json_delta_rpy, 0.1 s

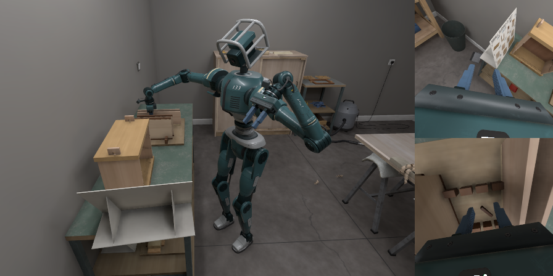R 387 -601 124, -3 -6 -100, -40 -91 7, 43. L 327 395 463, 72 0 -70, -1 -100 -1, 42. Base. Camera 901 969 840, -48 -73 -49, -84 55 0

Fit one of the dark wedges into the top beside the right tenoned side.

{"right": {"position": {"x": -4.5, "y": 3.4, "z": -4.0}, "rotation": {"roll": 0.6, "pitch": -0.5, "yaw": 3.5}, "grip": 0.29}}
